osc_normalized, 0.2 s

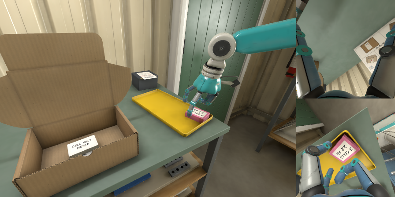R 430 -421 53, 12 3 -99, -22 98 1, 99, tips 0 -51 123, -17 0 79, 0 61 123, -58 0 124. L 489 341 197, 42 0 -91, 2 100 0, 126, tips 0 105 99, 104 0 100, 0 -104 100, -104 0 100. Base. Head -30 28. Camera 155 -46 313, 77 -44 -47, -50 -87 0

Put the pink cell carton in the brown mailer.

[0.008, -0.014, -0.128, 0.000, 0.000, 0.000, -0.57, 0.000, 0.000, 0.000, 0.000, 0.000, 0.000, 0.000, 0.000, 0.000, 0.000, 0.000, 0.000, 0.000, 0.000, 0.000, 0.000, 0.000, 0.000, -1.00, 0.000, 0.000, 0.000, 0.000, 0.000, 0.000, 0.000, 0.000, 0.000, 0.000, 0.000, 0.000, 0.000, 0.000, 0.000, 0.000, 0.000]
